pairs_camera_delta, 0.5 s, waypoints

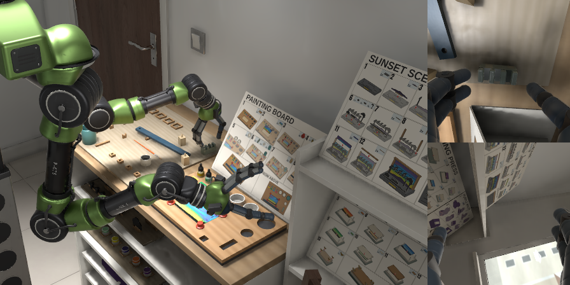R 120 123 1408, 97 -14 -21, -23 -85 -47, 126, tips 0 -75 146, 12 74 147, -12 74 147. L -16 -14 2112, -3 86 50, 80 -28 52, 68, tips 0 43 145, 12 -42 146, -12 -42 146. Base. Camera 1952, 1 -86 -51

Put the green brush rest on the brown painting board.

R: position x=+0 y=+0 z=+0 thumb thumb_x=+0 thumb_y=+0 thumb_z=+0 index index_x=+0 index_y=+0 index_z=+0 middle middle_x=+0 middle_y=+0 middle_z=+0 | L: position x=-3 y=+15 z=+8 rotation rx=-0.4 ry=+0.2 rz=+0.6 grip=-5 thumb thumb_x=+0 thumb_y=-4 thumb_z=+0 index index_x=+0 index_y=+4 index_z=+0 middle middle_x=+0 middle_y=+4 middle_z=+0 | base forward=+0 left=+0 turn_left=+0.0
